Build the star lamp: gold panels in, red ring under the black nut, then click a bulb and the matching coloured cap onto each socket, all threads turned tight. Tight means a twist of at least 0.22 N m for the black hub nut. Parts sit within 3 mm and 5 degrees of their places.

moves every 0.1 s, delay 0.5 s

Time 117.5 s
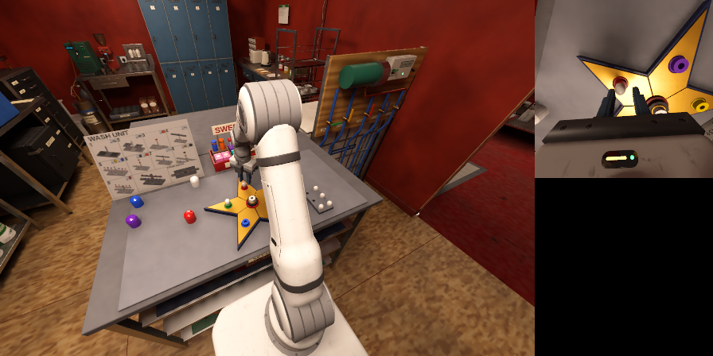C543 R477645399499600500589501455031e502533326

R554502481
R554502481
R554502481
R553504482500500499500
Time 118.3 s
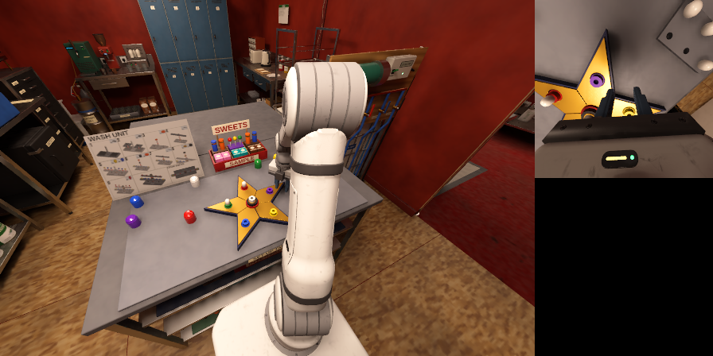C543 R519643384499600500589501455035e519525312

R536507487
R524506492
R516506495
R509504498
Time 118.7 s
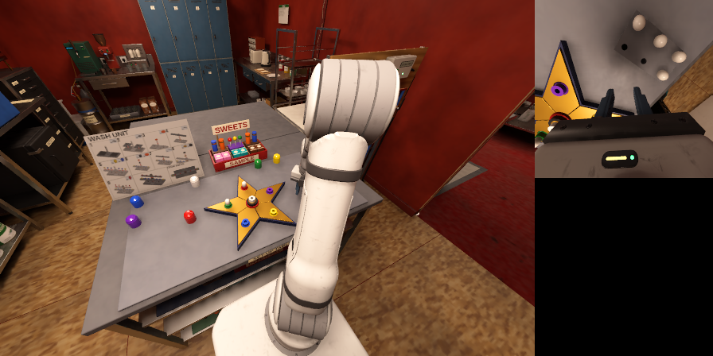C543 R538644377499600500589501455035e526524308

R504503499
hold
hold
R500500500
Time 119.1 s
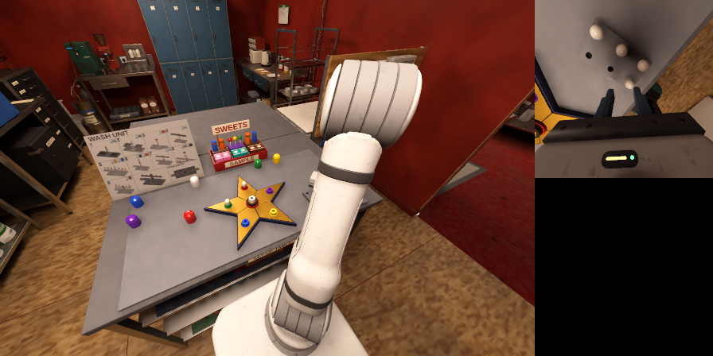C543 R556647371499600500589501455035e531524308

hold
hold
R500508500
R500515500
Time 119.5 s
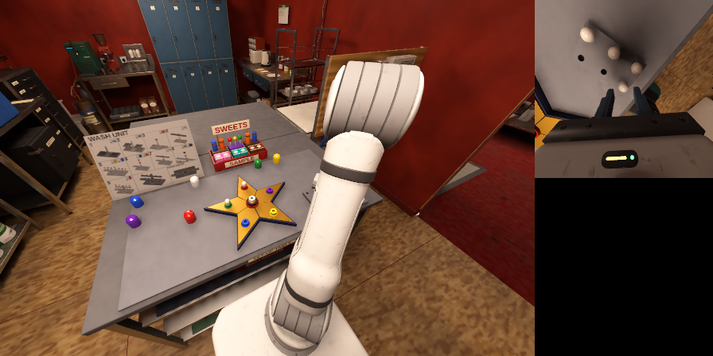C543 R559649370500600500589500455035e533524309

R500518500
R500514500500500500489
R500511500
R500508500
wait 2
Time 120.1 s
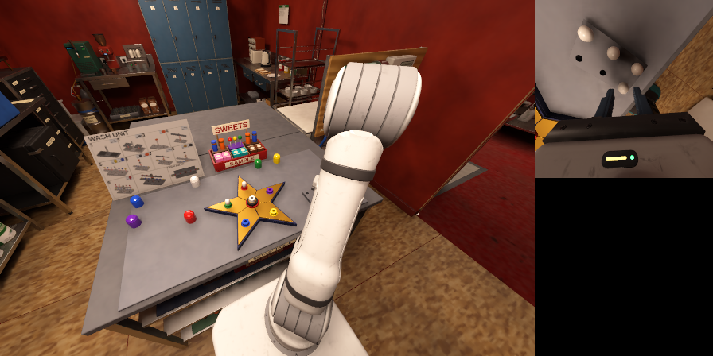C543 R559652370500600500589500455035e533525311

R500500500
R500500500500500500486
hold
hold
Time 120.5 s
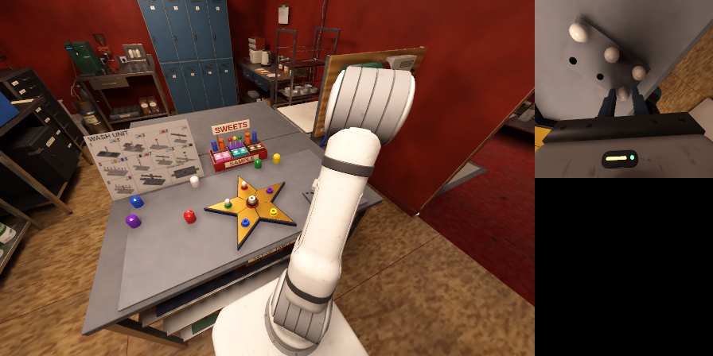C543 R559657370500600500589500455024e535527314

hold
hold
hold
R500493500
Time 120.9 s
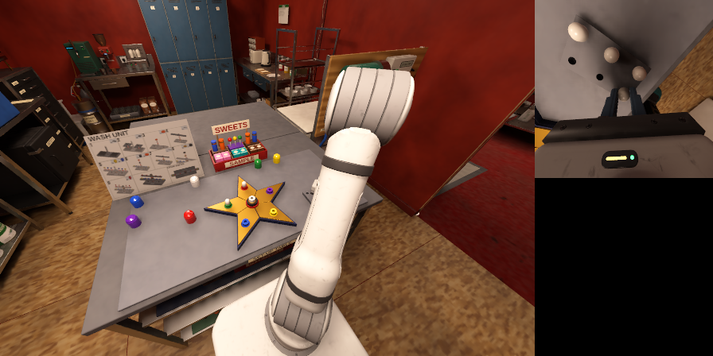C543 R559657370500600500589500455020e535527314

R498484500
R487475497
R474471493500499500500
R462474490500498500500
R454479488500498500500
R450486487
R448489487500499501500
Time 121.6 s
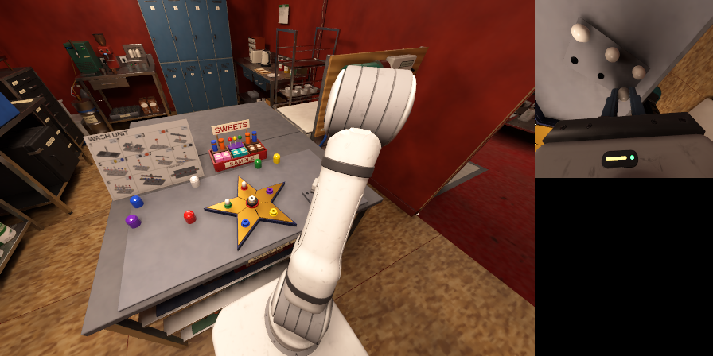C543 R559655370500600500589500455020e534526312

R448492487500498501500
R448494487500498501500
R447495488500498501500
R447496489
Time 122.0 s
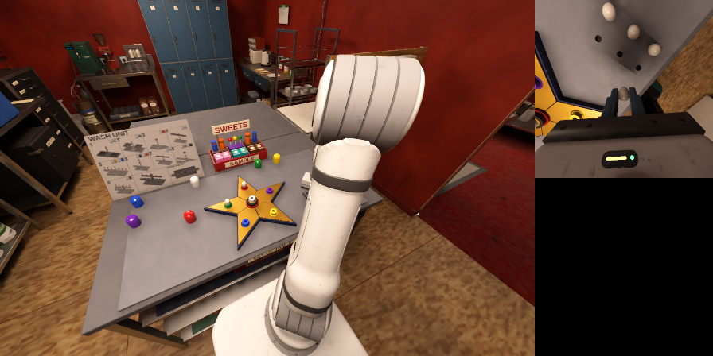C543 R545644367500600500590500456020e526521301

R446498489500498501500
R446499489
R447500488
R449501486499499501500
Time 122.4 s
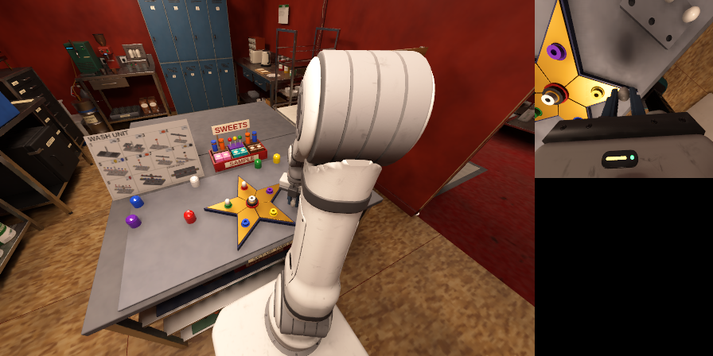C543 R526640362501600500591500458020e520519291

R456503486499498501500
R464504489
R475505493
R484505496
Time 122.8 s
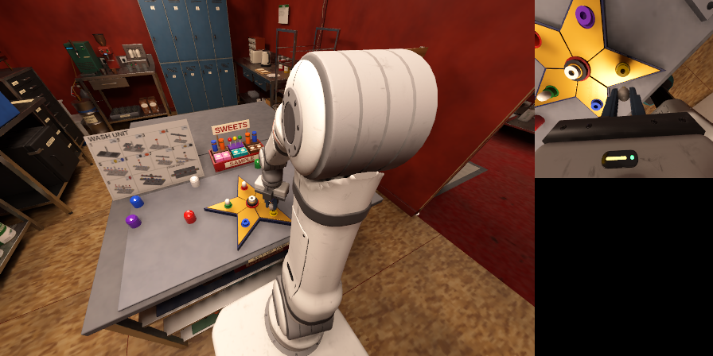C543 R502639357501600501592500461020e517519288

R492504498
R496503499
hold
hold
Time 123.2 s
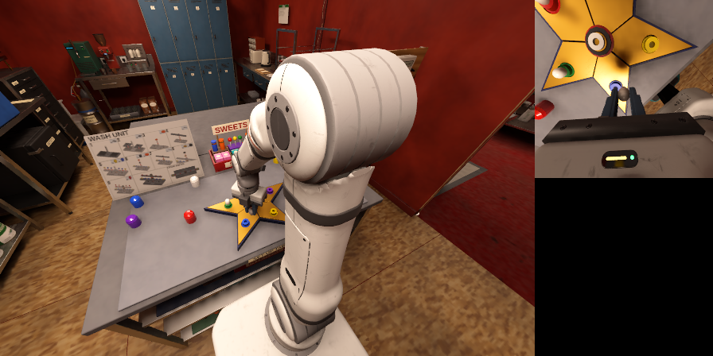C543 R484640352500600500593500462020e514519288

hold
hold
hold
R500507500
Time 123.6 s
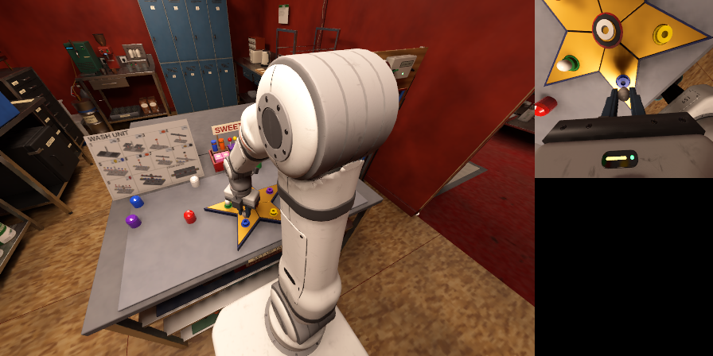C543 R480641350500600500593500462020e512519290

R499514500
R499518500
R500517500
R500516500
R500515500
R500515500
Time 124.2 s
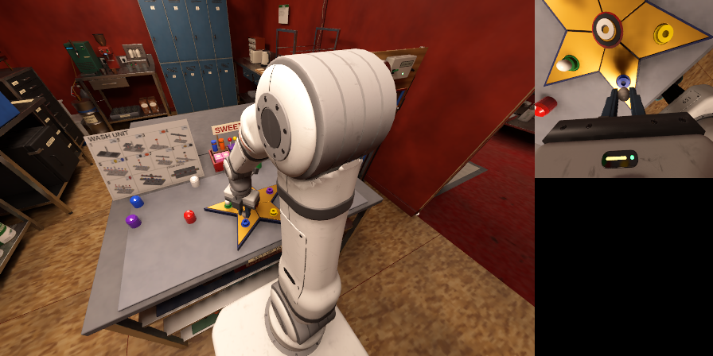C543 R479642351500600500593500462020e511519291

R500515500
hold
R500514500
hold
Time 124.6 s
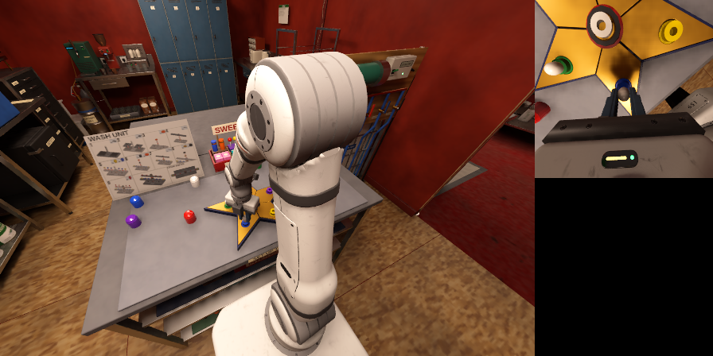C543 R479649350500600500593500462020e508521296

hold
R500506500
R500501500
R500499500
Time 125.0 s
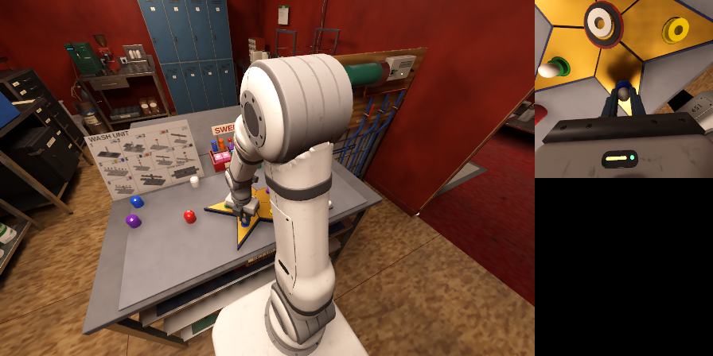C543 R479652351500600501593501462020e507521299

R500497500
hold
hold
R500497500499500499511
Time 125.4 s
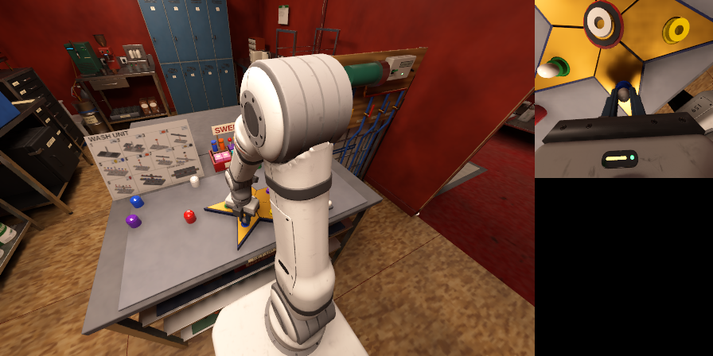C543 R479652351500600500593500462020e507521299

hold
R500497500500500500500
hold
R501500499
hold
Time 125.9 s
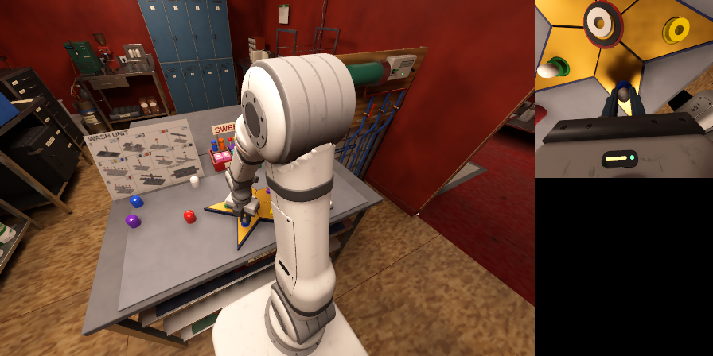C543 R479652350500600500593500462020e507521298

hold
R502489500
R505479503
R519476511
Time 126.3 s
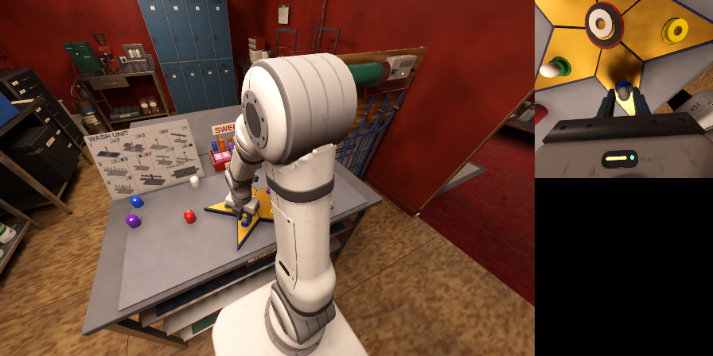C543 R479651351500600500593500462031e508521298

R533482520500500500504
R544488527
R548493529
R550497530
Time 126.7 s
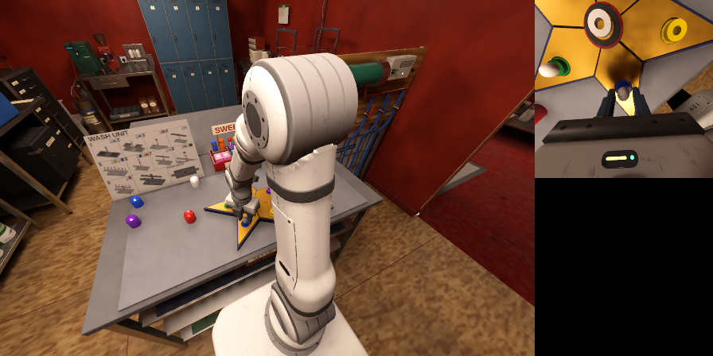C543 R480650350500600500593500462031e508521296

R551500530
R551501531
R551502530
R551503530
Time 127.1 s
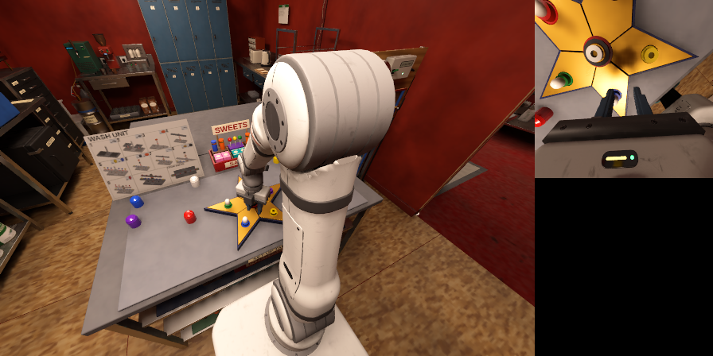C543 R488643356500600500593500462035e513520293

R551504530
R551505531
R550505531
R550507530
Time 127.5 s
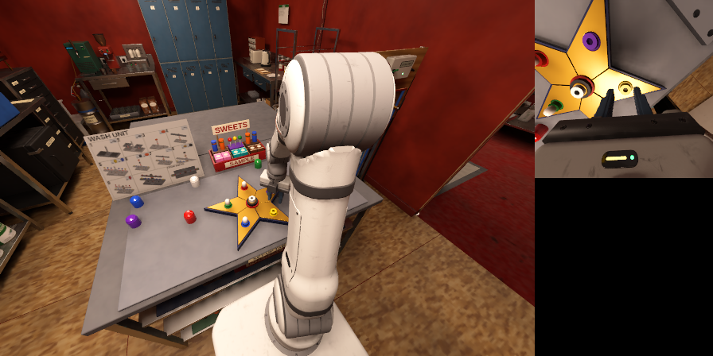C543 R511641369499600500593501462035e517521300

R549508529
R543509526
R534508521
R523507514
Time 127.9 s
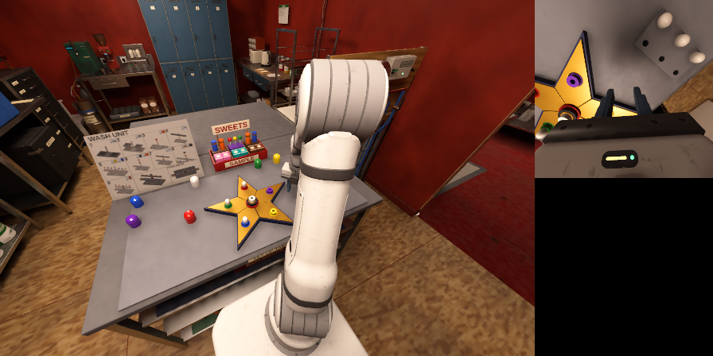C543 R532643381499600500593501462035e523524310

R515505509
R507504504
R503503502
hold
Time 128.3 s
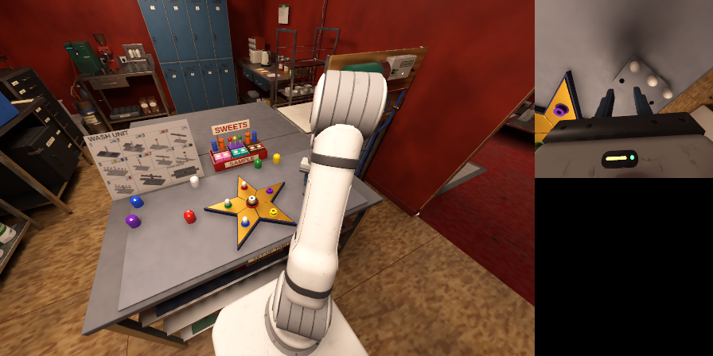C543 R551646393499600500593501462035e531530322

hold
R500500500
hold
hold
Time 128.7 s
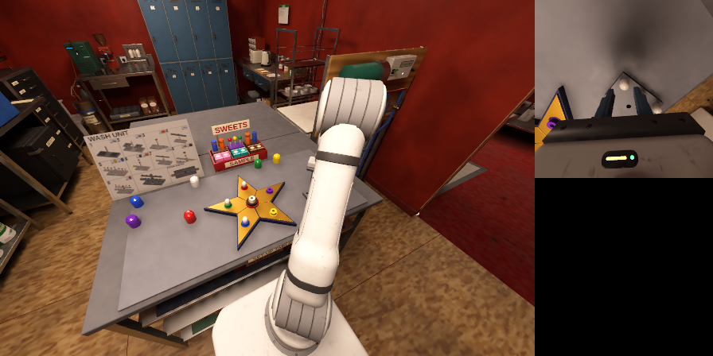C543 R558648397499600500593500462035e535533326

R500508500
R501516500
R501519501
R501515501500500500489
R500511500
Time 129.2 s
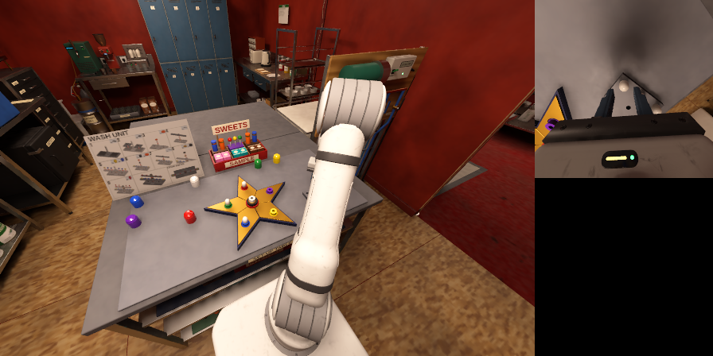C543 R558648397500600500593500462035e535533327

R500508500
R500505500
hold
hold
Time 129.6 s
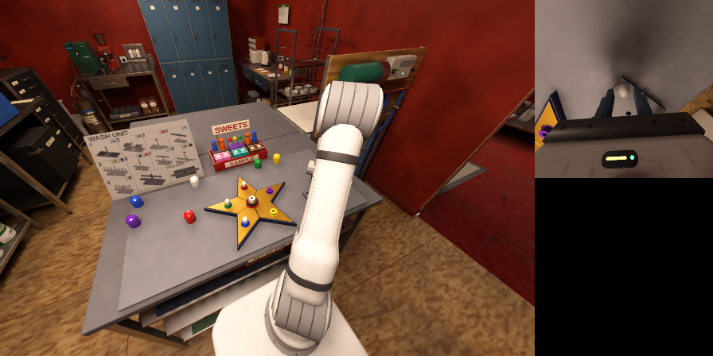C543 R559654397500600500593500462035e536535329

R500499500500500500486
hold
hold
hold
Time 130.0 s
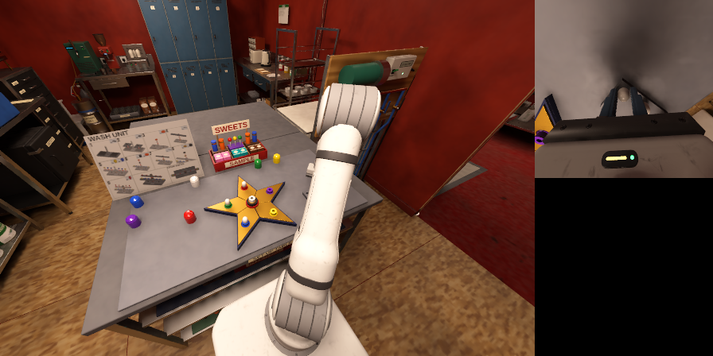C543 R559657397500600500593500462024e537536331

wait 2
R500492500
R498483498
R489473493
R479468486
R467470478
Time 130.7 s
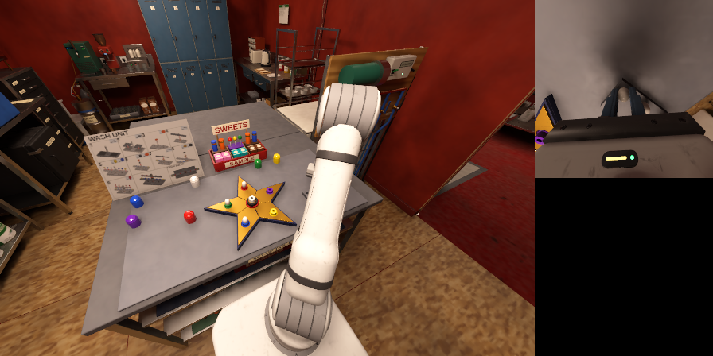C543 R559657398500600500593500462020e537536331

R460477472
R455485469
R454489469
R453492469
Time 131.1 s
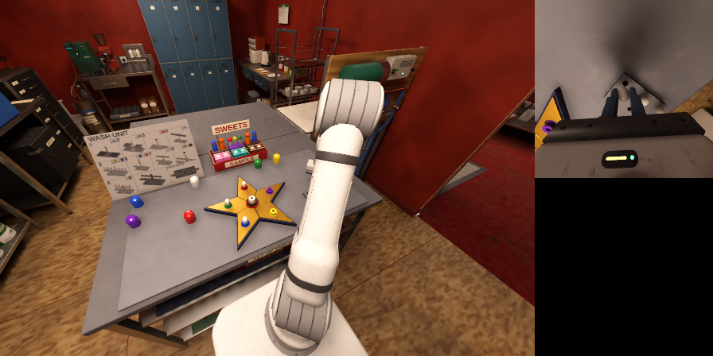C543 R557651396500600500593500462020e535533327

R453494469
R453497469
R454500469
R460502473
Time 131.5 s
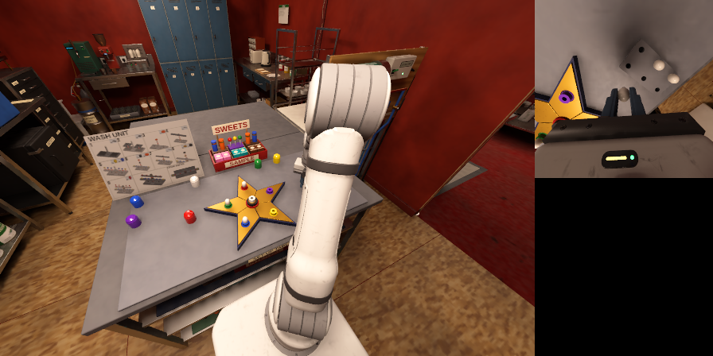C543 R540641385500600500593500462020e527526314

R467504478
R477505486
R486505491
R493504495
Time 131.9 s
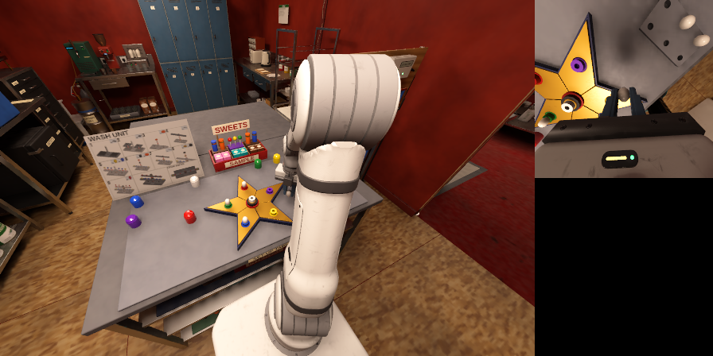C543 R521639372500600500593500462020e520521301

R497503498
hold
hold
hold
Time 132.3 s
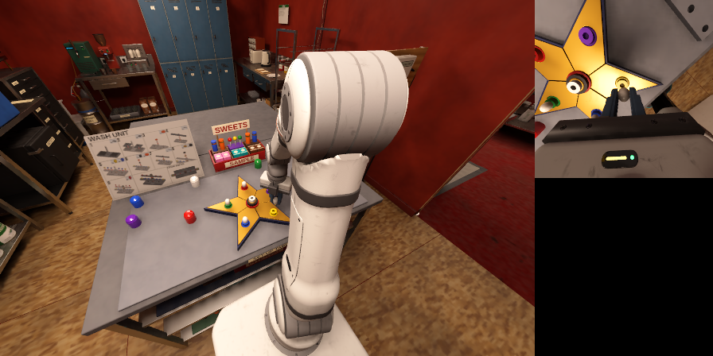C543 R509640364500600500593500462020e517520295

hold
hold
R500508500
R500516499
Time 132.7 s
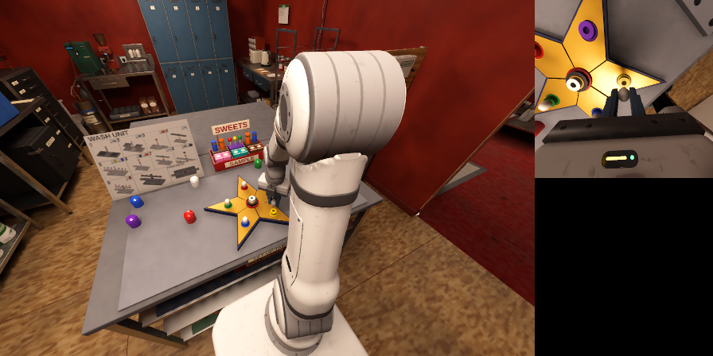C543 R507641363500600500593500462020e517520295

R500519499
R500518500
R500516500
R500515500
R500515500
R500515500
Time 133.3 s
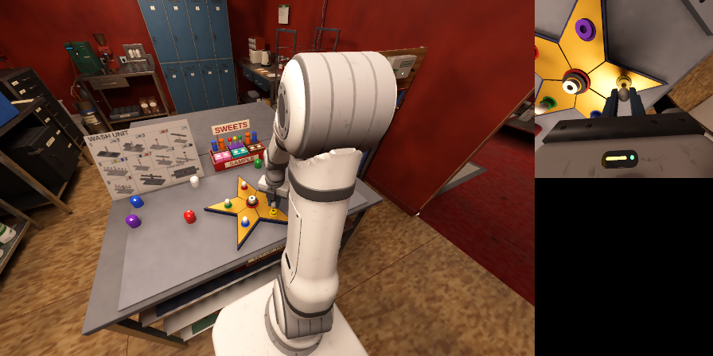C543 R507645363500600500593500462020e516520297

R500514500
R500514500500500500500
hold
hold
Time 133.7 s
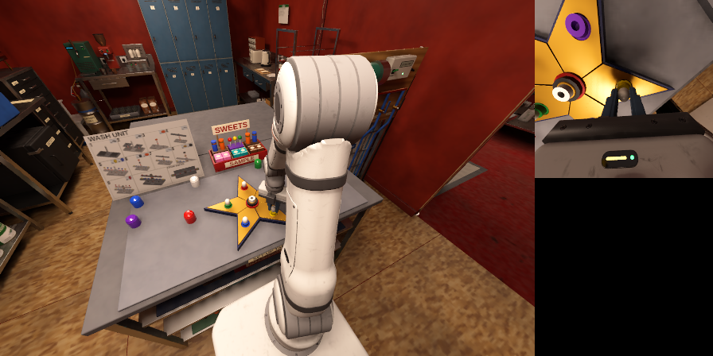C543 R507652363500600500593500462020e515522303

R500506500
R500502499
R500499499
R500497500
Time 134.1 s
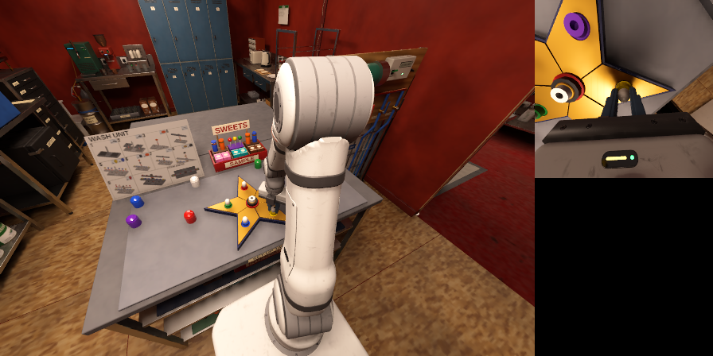C543 R507652364500600501593501462020e515522305

hold
hold
R500497500500500500511
hold
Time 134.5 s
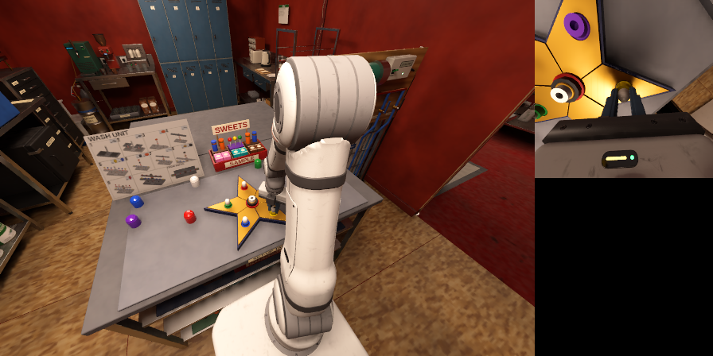C543 R507652363500600501593500462020e515522303

hold
R500498499
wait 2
R501490500
R504480501
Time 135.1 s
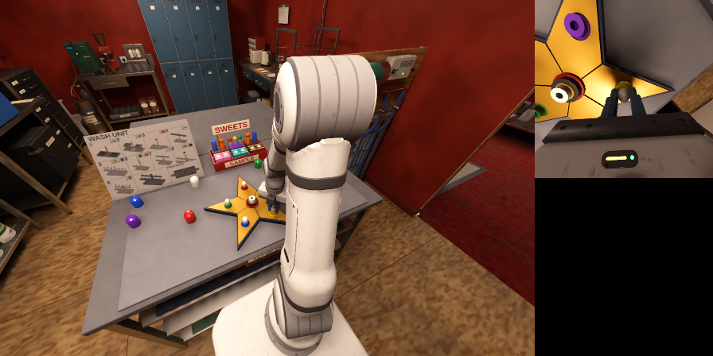C543 R507652363500600501593501462025e515522303

R516476506
R530480512500500500503
R542487518
R547493520
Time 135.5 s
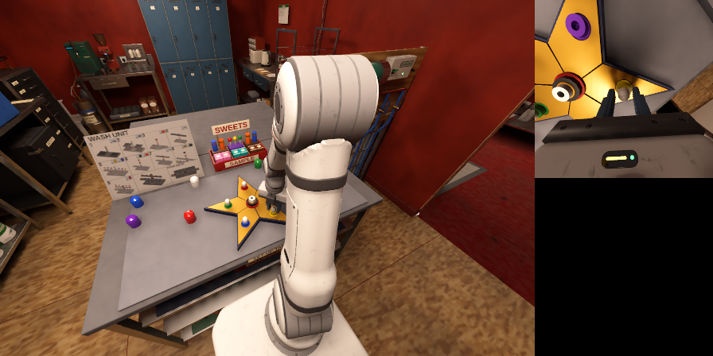C543 R507651363500600501593500462031e515522303

R550498520
R550501521
R550503520
R549505520
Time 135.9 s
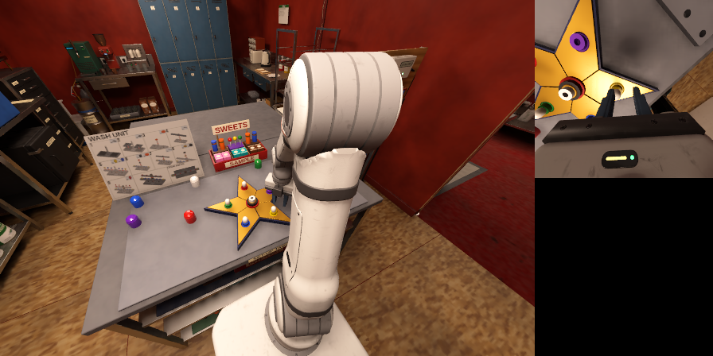C543 R515643367499600501593501462034e518520297

R549507520
R548509520
R542509517
R533509514
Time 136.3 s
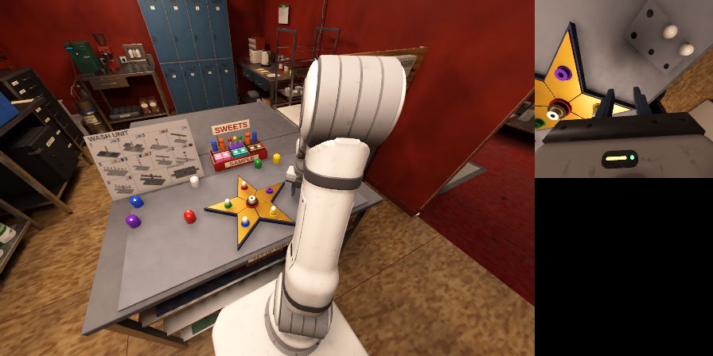C543 R533642374499600501593501462034e523522303

R522508509
R514507505500500499500
R507505503
R503503501
